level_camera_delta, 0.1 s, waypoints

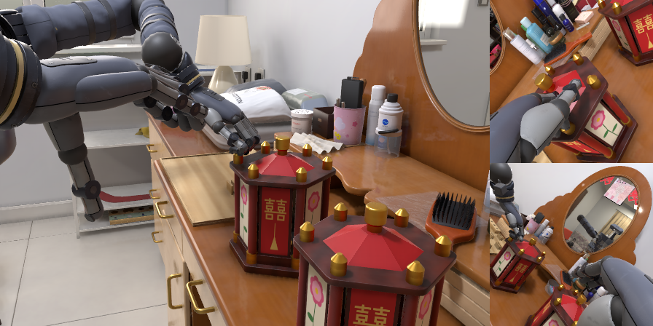R -98 139 413, 31 86 40, 53 -50 68, 96, tips 15 -12 123, 21 106 124, 4 106 125, -13 107 122, -28 104 102. L -36 280 833, 6 100 -1, -98 6 19, 0, tips 64 -96 80, 24 -68 97, 4 -70 102, -13 -66 99, -31 -59 85. Base. Camera 462, 0 32 95, 100 -1 0

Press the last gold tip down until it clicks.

R504501501500500500500t500500500 L497490502501500507500t500500500i497498507m504498507r500499501l500500500 B500500500
